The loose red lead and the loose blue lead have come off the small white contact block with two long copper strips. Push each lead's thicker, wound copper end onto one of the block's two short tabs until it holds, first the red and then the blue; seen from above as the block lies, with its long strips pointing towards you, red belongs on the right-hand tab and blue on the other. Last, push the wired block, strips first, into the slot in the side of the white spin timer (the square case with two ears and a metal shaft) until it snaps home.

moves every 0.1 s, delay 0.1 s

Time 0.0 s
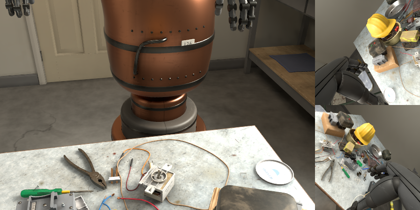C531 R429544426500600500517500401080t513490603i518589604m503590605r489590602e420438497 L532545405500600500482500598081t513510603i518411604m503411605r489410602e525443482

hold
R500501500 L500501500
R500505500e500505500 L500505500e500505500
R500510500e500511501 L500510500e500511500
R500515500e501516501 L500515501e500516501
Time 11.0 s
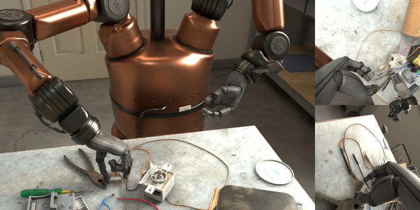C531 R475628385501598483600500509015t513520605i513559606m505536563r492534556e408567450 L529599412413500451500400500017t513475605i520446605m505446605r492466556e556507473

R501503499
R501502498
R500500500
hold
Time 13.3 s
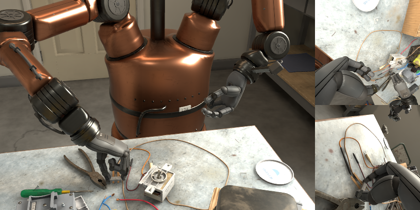C531 R475628385501598483600500509010t513523605i512555606m506537556r492534550e408567450 L529599412413500451500400500017t513475605i520446605m505446605r492466556e556507473

Rm500501498r500501498
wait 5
R500501500
hold
hold
R500496500 L499500499
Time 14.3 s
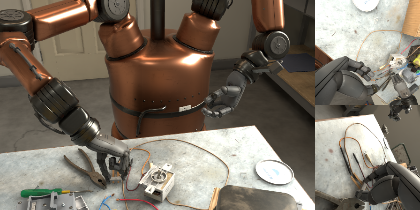C531 R475628385501598483600500509010t513523605i512555606m506538554r492535548e408567450 L529599412413500451500400500017t513475605i520446605m505446605r492466556e556507473

R500490500 L498501499
R501480500 L496502498
R502475501500501500500 L495502498
R506477503500507500500 L493502497
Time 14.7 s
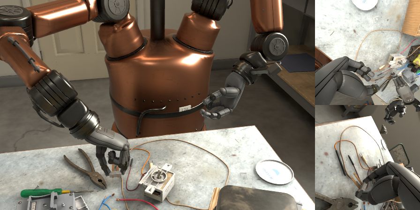C531 R475622385501598483600500509010t513523605i513554606m506538554r492535548e408564450 L528600412413500451500400500017t513475605i520446605m505446605r492466556e555507473

R511482505500514499500 L491503496
R514487506500518499500 L490505495
R515490506500518499500 L489505494
R516491506500518500500e506471502 L489505493
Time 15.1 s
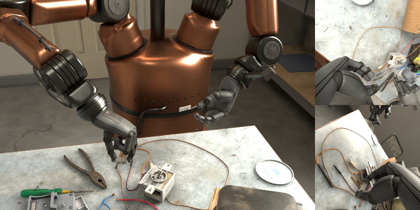C531 R480615387498598483599499485010t513523605i513554606m506538554r492535548e407551452 L523601409413500451500400500017t513475605i520446605m505446605r492466556e553509470

R516491507500518500500 L489505494
R516491507500518499500 L489505494
R516491506500518499500 L490504495
R516491506500519499500 L491504495
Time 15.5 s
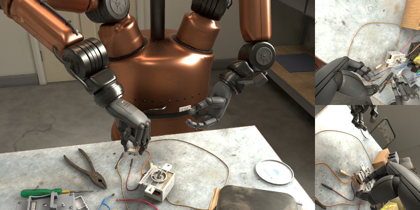C531 R487611390494598483591499460010t513523605i513554606m506538554r492535548e414535452 L518604407413500451500400500017t513475605i520446605m505446605r492466556e551511468

R516490507500519500500e533457503 L492504495
R516490507500518499500 L493503496
R515490506500518499500 L493503497
R514491505500517499500 L494502497
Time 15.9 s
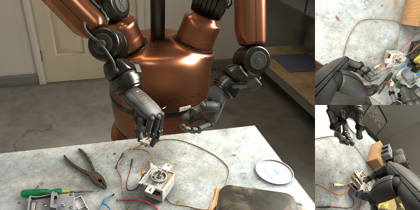C531 R493607393490598485578498437010t513523605i513554606m506538554r492535548e426521453 L515605405413500451500400500017t513475605i520446605m505446605r492466556e549513466

R513492504500515499500 L495502497
R510494504500512500500 L496502498
R507496503500509500500 L497501499
R504497502500505500500 L498500499
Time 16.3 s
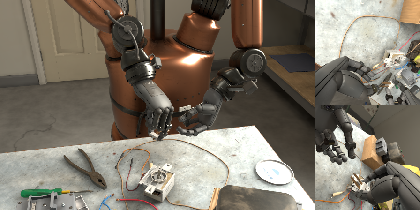C531 R497605394488598487566498425010t513523605i513554606m506538554r492535548e429520453 L514606404413500451500400500017t513475605i520446605m505446605r492466556e548514466

L499500500
hold
hold
L494499496
L488499491499499500500
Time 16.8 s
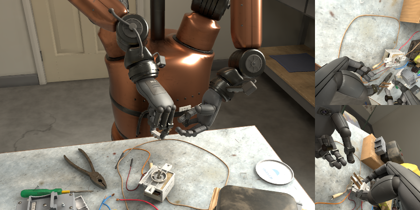C531 R498604394488598487564498423010t513523605i513554606m506538554r492535548e430519453 L513606404413500451500400500017t513475605i520446605m505446605r492466556e548514465

L484500488
L484500488499499499500
L484500489e487504497
L485499491500499500500e487504498
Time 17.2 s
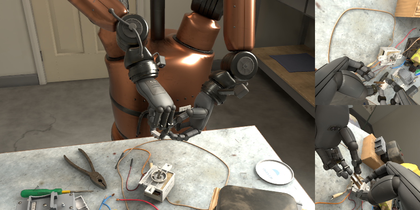C531 R498604394488598487564498423010t513523605i513554606m506538554r492535548e430519453 L506606398414500449499400501017t513475605i520446605m505446605r492466556e543516464

L488499493
L492500496
L496500498
hold
